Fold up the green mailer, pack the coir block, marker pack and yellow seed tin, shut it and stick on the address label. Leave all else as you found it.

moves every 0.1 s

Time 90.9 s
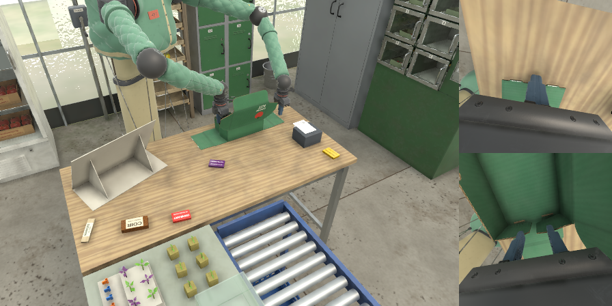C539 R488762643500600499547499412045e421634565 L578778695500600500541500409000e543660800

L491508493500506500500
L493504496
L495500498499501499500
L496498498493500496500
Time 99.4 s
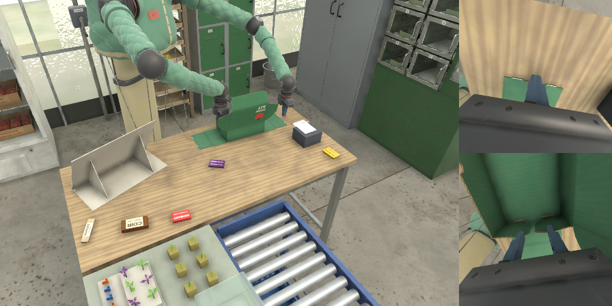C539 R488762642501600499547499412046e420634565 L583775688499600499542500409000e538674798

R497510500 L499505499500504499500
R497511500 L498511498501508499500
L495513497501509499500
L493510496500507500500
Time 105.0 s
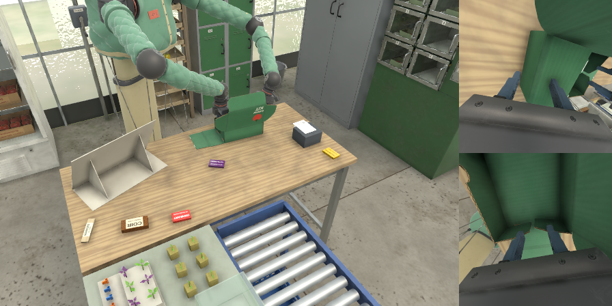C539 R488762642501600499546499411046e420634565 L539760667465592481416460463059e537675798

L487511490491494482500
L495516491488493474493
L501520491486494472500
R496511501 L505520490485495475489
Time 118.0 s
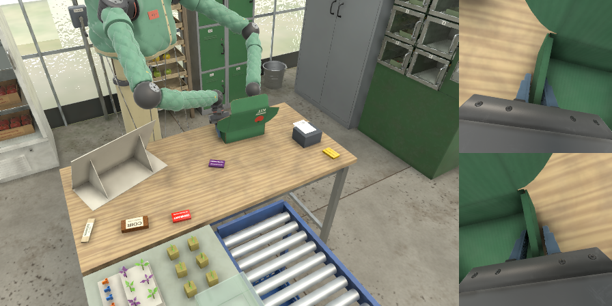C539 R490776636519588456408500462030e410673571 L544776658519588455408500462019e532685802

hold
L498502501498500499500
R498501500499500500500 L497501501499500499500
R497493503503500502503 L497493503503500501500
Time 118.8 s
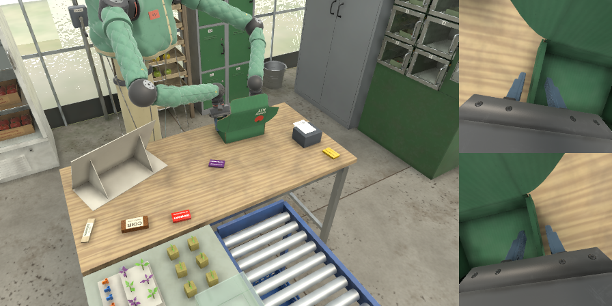C539 R489764639511596473407500462040e405666566 L542764662511596473408500462040e538674798

R495450511515500506500e490478487 L494450508515500506500
R497460506509500503500e495483492 L496460505509500504500
R499471504 L499471503
R499485502501500501500 L499485502
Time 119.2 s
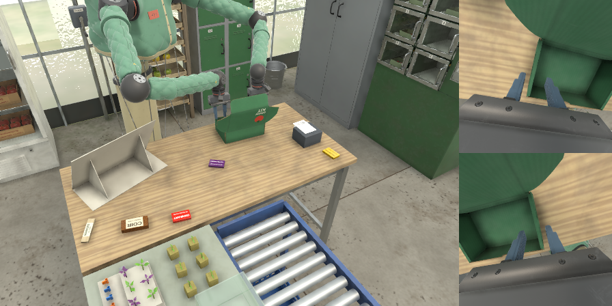C539 R487748642506599487407500462040e401658561 L541748664506599487408500462040e542665795

hold
hold
hold
hold
L499498501
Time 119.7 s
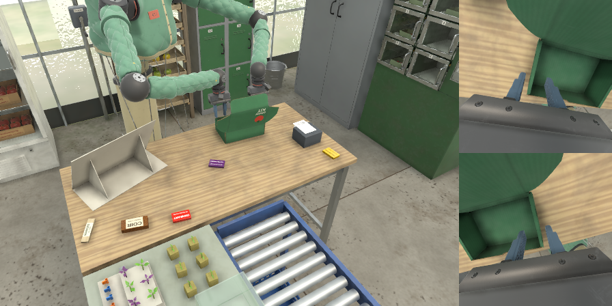C539 R487746642505599487407500462040e401657561 L541747664505599487408500462040e542664795

L499498502
hold
R499499501 L500499502
hold
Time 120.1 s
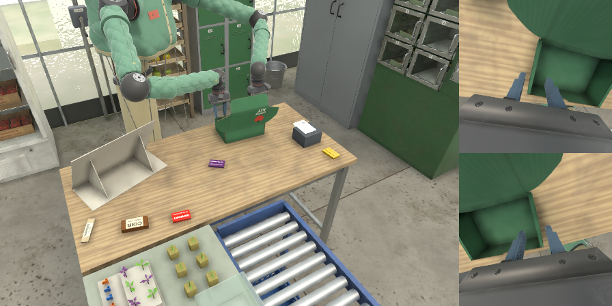C539 R487746642505599487407500462040e401657561 L541746664505599487408500462040e542664795

R499499500
L499499501
B498497501
R499499501 B494489501
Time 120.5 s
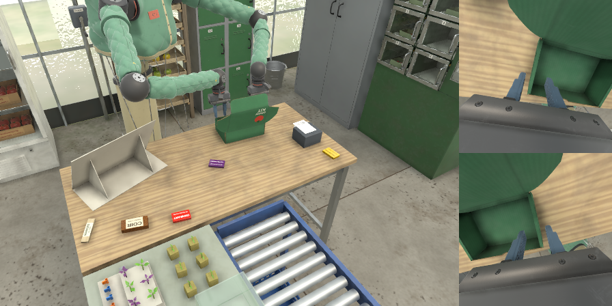C539 R487746642505599487407500462040e401657561 L541747664505599487408500462040e542664795

B489477502
B483465503
B479456504
B475449504
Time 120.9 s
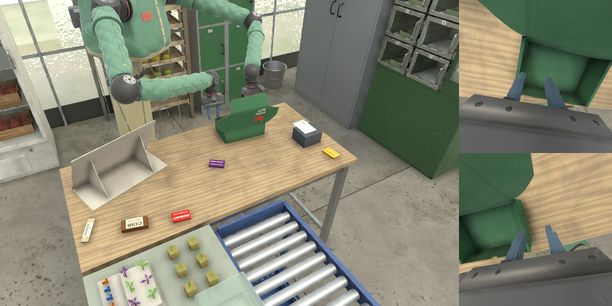C539 R476746635505599487408499461040e389657552 L529747658505599487408500461040e529664788

B475449504
B476452503
B479456503
B483465502
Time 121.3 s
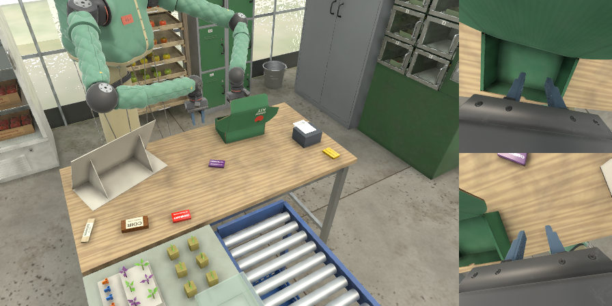C539 R457746622506599488408500460040e374657540 L510746646506599488408501460040e510664777

B488476501
B494488500
hold
hold
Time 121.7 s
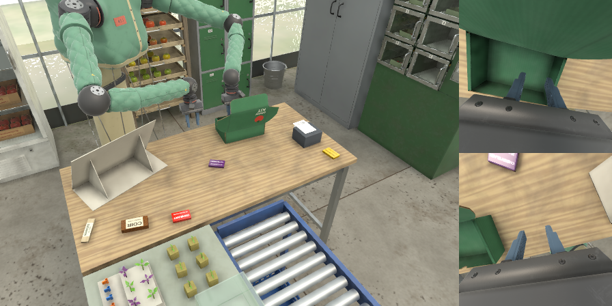C539 R452746619505599488408500460040e369658537 L505746642506599487408500460040e504664774

hold
hold
hold
R498485500 L498498500
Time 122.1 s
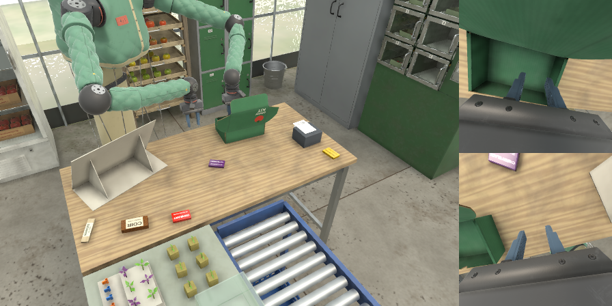C539 R452746619505599487408500460040e368657536 L505747643506599487408500460040e504664773

R499471499
R497458493500498500500e496478492
R493452484500495501505e487471487
R487460467500490501500e470470482
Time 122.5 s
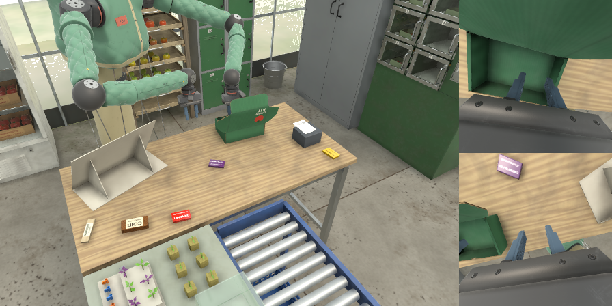C539 R451731615505599488410500457045e364648532 L506747643506599487408500460040e504664773

R480477453501485501505e455475481
R476489444501483502500e447481482
R476495441501483502505e448484486 L498498500
R476499440501483502500e449485489
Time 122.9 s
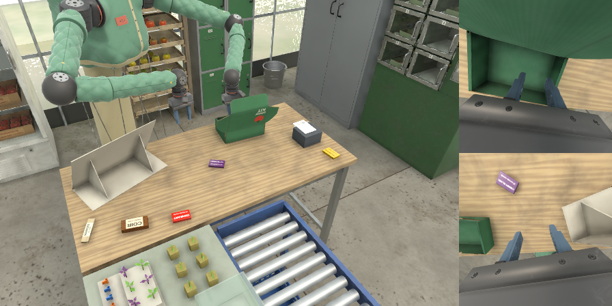C539 R442725593506599490422499437055e342639524 L505747643506599487408500460040e504664774

R478500443501483502504e454485492
R478499443500483502500e457488495
R478498444500483502505e460489497
R477498442500482501500e461490499
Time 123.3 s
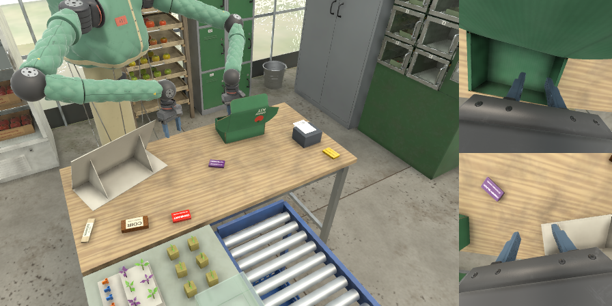C539 R433725568505600493440498420064e320633521 L505747643506599487408500460040e504664774

R477498442501482501504e463490500
R477499443501483502500e469493501
R477499441500482502504e474494502
R477499442500482502500e477494502
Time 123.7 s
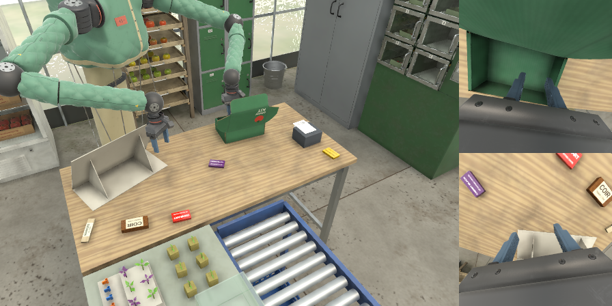C539 R424725543505600496463498407072e303628522 L505747643506599487408500460040e504664774

R477498442500482502505
R478498443500483502500
R477498442500482501504
R477498442500482501500
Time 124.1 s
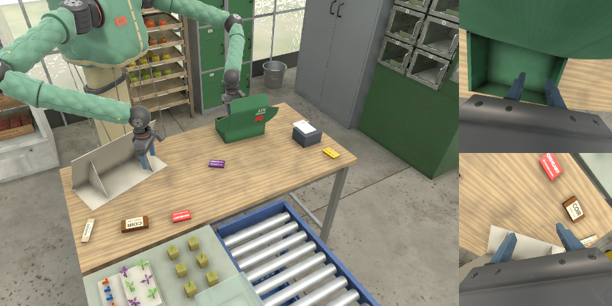C539 R414725518503600498488499401081e293626524 L505747643506599487408500460040e504664774

R476498442500482502505e496499501
R477499444501483502500e503497499
R478502443501483502503
R480515448500484501500
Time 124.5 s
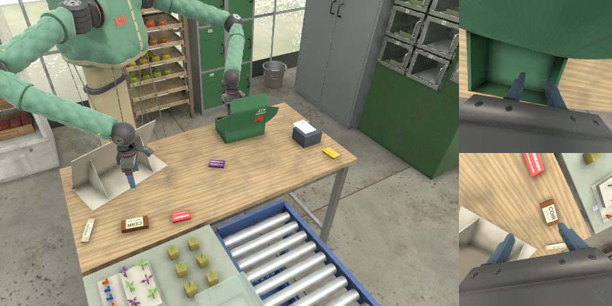C539 R405726493501600501513501401089e289625524 L505747643506599487408500460040e504664774

R484530459500487501500
R489547476499492501500
R495558490
R498562500e533524497
